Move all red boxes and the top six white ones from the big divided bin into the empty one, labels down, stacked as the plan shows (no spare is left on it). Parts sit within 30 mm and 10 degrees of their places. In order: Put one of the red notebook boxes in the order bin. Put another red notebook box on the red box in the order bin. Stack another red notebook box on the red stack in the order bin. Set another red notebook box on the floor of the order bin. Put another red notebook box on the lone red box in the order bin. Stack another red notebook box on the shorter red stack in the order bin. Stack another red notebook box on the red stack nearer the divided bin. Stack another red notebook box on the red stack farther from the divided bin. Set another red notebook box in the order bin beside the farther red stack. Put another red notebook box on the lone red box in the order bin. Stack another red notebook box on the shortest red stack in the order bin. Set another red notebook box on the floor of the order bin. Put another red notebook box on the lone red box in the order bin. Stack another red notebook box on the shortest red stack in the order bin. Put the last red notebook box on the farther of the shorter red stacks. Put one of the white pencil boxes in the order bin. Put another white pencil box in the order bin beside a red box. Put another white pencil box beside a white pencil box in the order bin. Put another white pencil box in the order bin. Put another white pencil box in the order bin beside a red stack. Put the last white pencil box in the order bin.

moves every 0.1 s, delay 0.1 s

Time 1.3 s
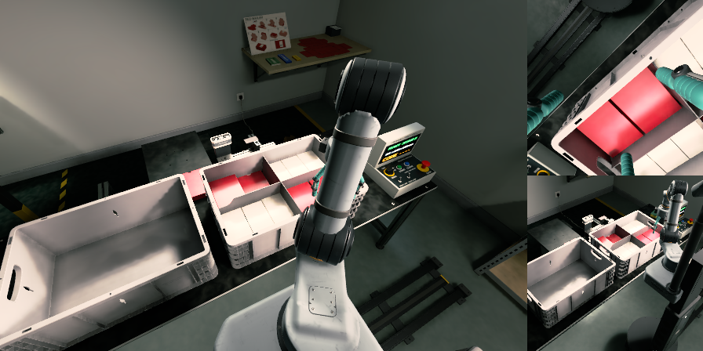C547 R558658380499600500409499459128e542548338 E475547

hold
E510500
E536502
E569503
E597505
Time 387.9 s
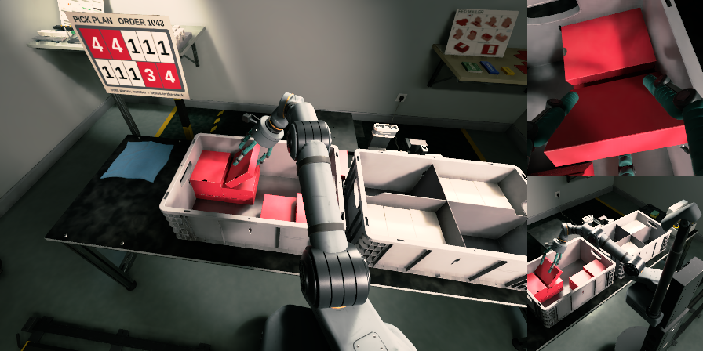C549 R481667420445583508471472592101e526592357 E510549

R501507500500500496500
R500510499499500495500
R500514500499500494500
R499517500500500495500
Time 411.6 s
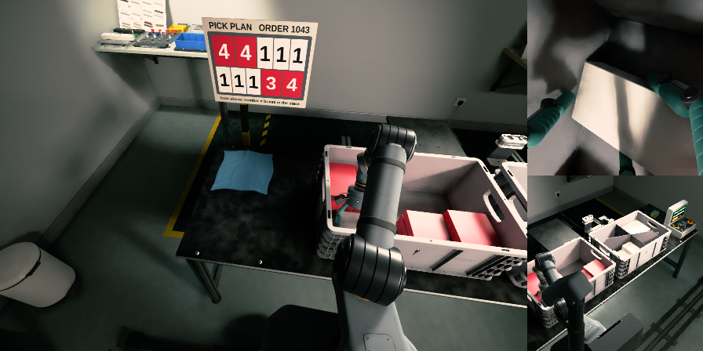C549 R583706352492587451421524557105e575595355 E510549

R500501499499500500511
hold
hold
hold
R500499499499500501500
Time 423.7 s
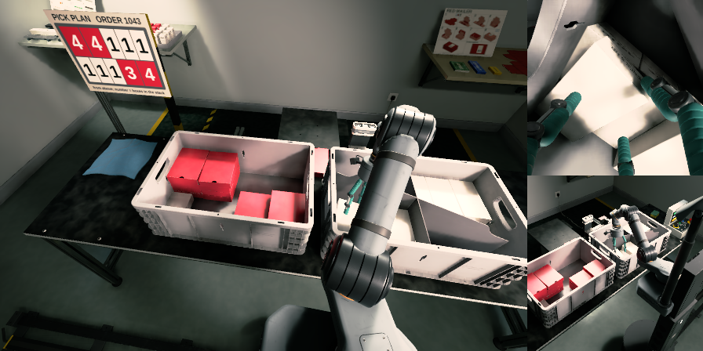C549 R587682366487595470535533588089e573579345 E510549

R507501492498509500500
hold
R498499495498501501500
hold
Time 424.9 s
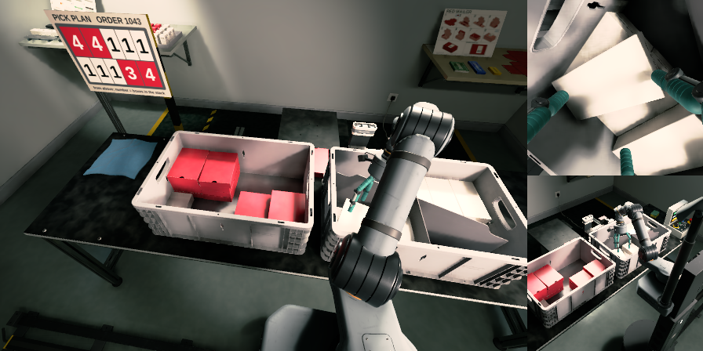C549 R587675362479592467516536592120e578576343 E510549

R487502490502475513500
R487502491502476512500
R488501491501476512500
R489501491501478511500
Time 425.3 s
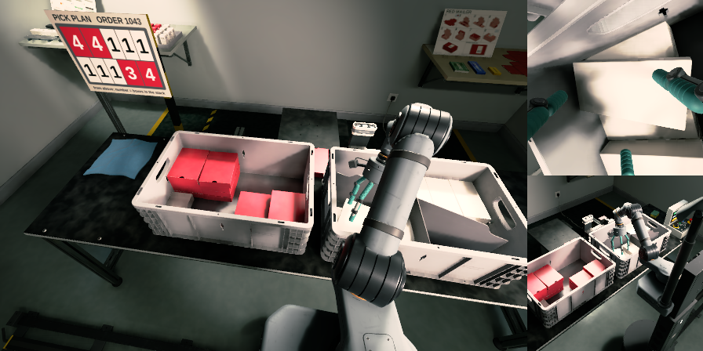C549 R581676358475589462474532591120e578576344 E510549

R491502492501483509500
R493507494501490505500
R496512495500495503500
R497515495500498501500
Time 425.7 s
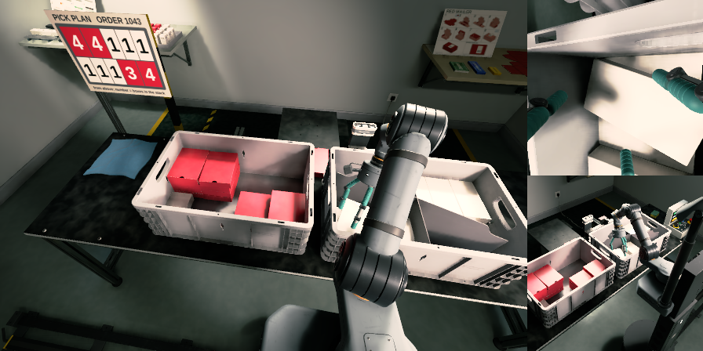C549 R577678355475587457448525581120e576577346 E510549

R498515496
R498514496
R498513496
R499509498
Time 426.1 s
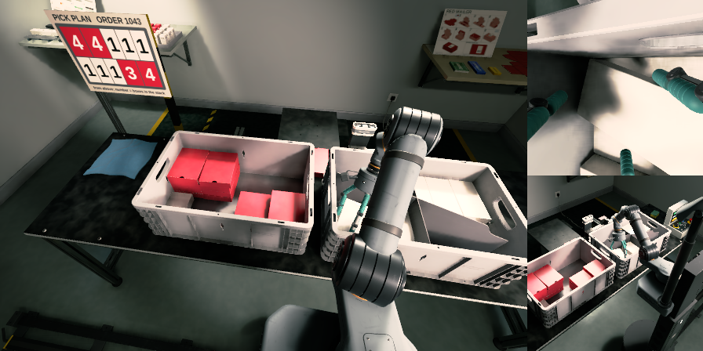C549 R576684353474586456446525580120e577580347 E510549

hold
hold
hold
R500500500500500500468
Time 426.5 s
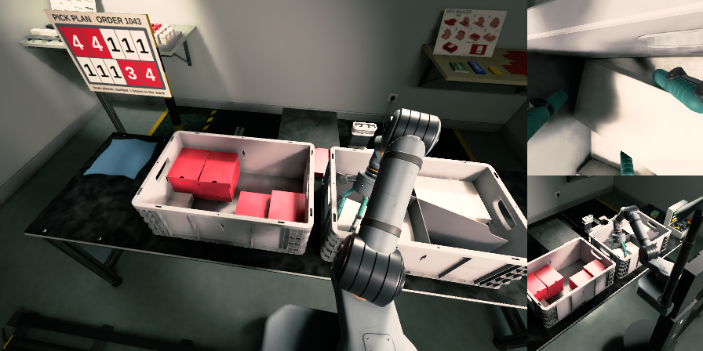C549 R576686352475586456446525581120e577581348 E510549

hold
hold
hold
hold
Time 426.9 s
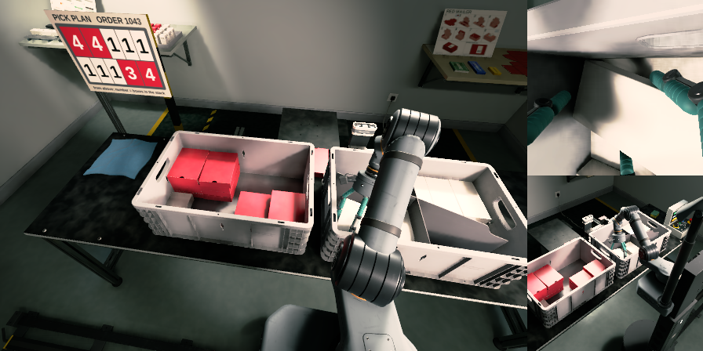C549 R576686352474586457446525581110e577581348 E510549

hold
hold
hold
R500497498
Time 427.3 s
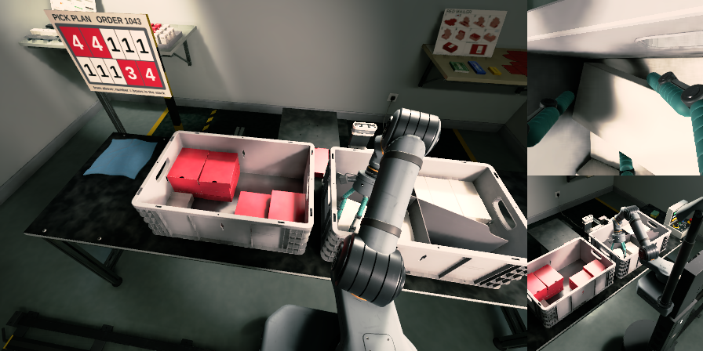C549 R576686353474586457446524581105e577580348 E510549

R500490498
R501480498
R502471499
R503462500
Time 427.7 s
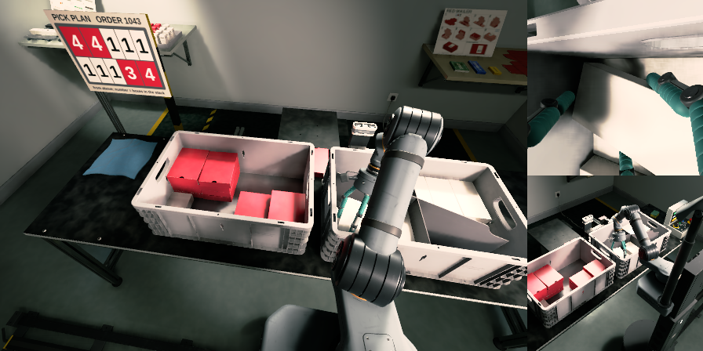C549 R576682352475587457446524581105e576578346 E510549

R504454501
R505448502
R506446502
R504447503499499500500
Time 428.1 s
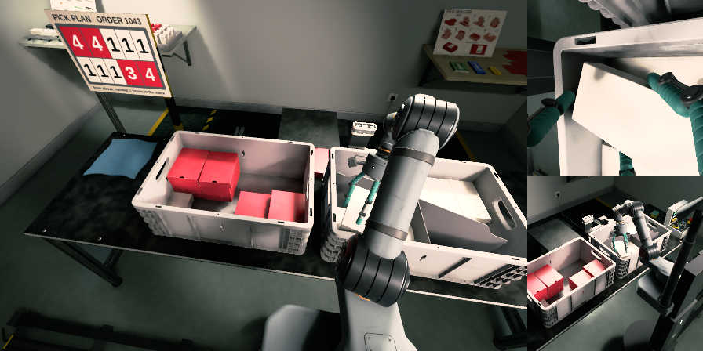C549 R578663353475587457446524581105e575568340 E510549

R500448503499498500500
R489459504499493501500
R474476506499487501500
R464491508499483500500
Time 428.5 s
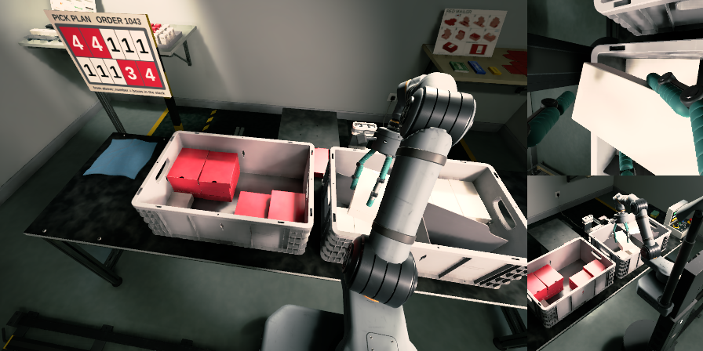C549 R577642354476587456442524578105e572561335 E510549

R463498508500482500500
R469500506500485500500
R477499504500489500500
R485499503501493500500
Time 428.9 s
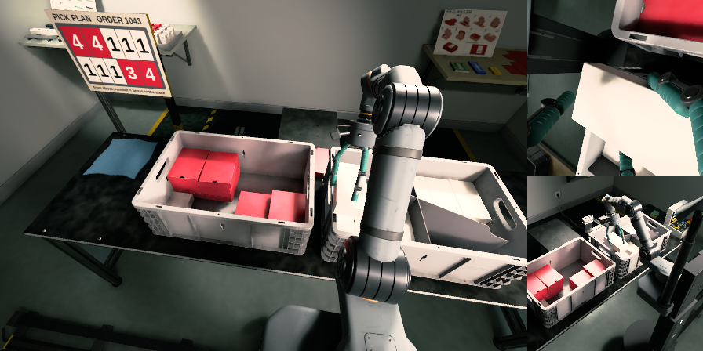C549 R563640357488586451425525561105e560561338 E510549

hold
R499499500500500501500
hold
hold
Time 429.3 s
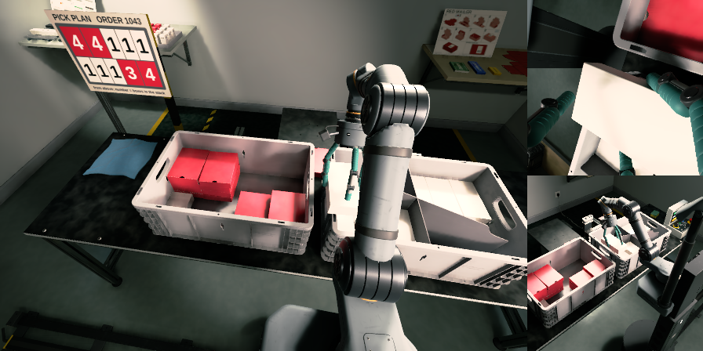C549 R559640358491586450421525557105e557561339 E510549

B499502500
B499509500
B500518500
B500527500
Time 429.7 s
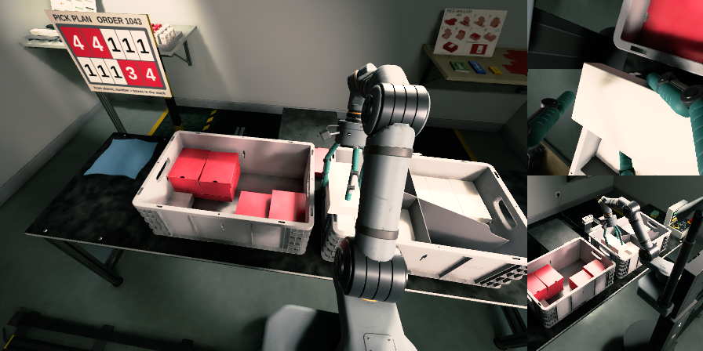C549 R559640358490586450421524557105e556561339 E510549

B499536500
B498544500
B498551500
B499556500
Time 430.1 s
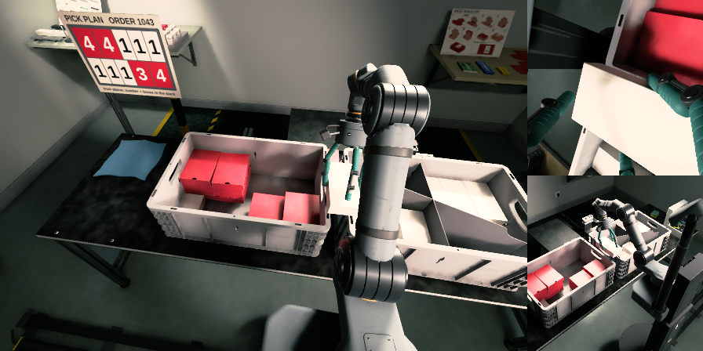C549 R559640358490586450421524557105e556561339 E510549

B498561500
B498566500
B498569500
B498570500
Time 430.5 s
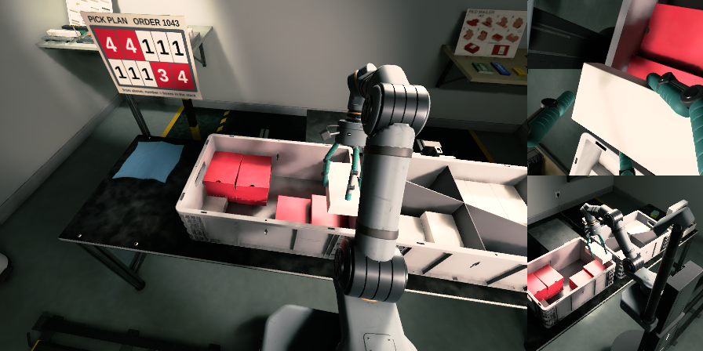C549 R559640358490586450421524557105e556561339 E510549

B498569500
B498568500
B498566501
R500499500 B498563501
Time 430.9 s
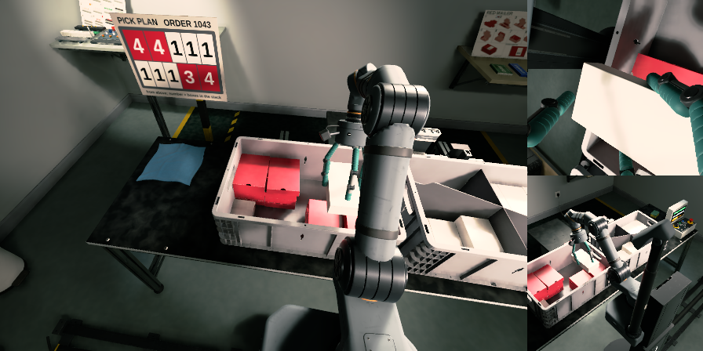C549 R559640358491586450421524557105e557561339 E510549

B498558500
B499551500
B499544500
B499537500
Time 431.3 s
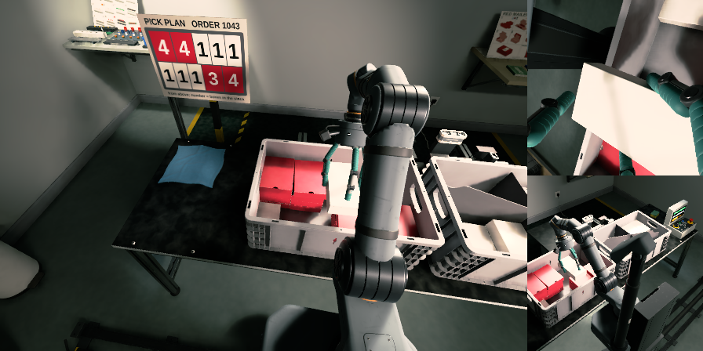C549 R559640358491586450421525557105e557561339 E510549

B499529500
B499520500
B500510500
hold
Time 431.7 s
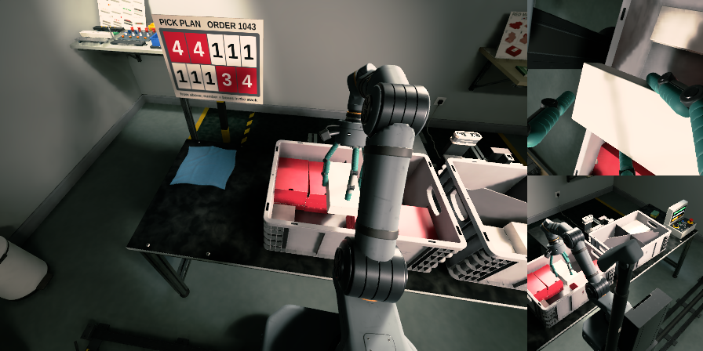C549 R559640358491586450421525557105e557561339 E510549

hold
hold
hold
hold
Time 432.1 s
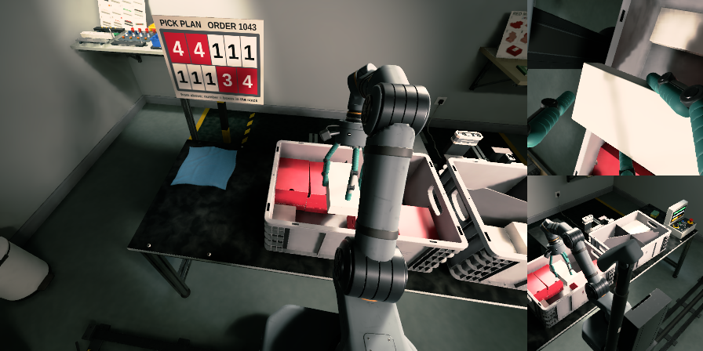C549 R559640358490586450421524557105e557561339 E510549

hold
hold
R501513499
R502529498
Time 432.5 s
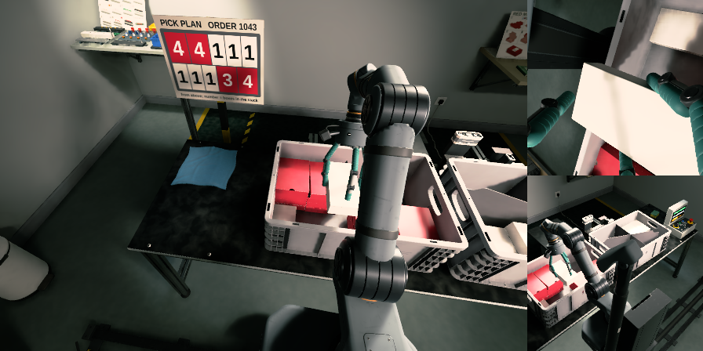C549 R559640358491586450421524557105e557561339 E510549

R503542497
R503547496
R502548495
R502548495
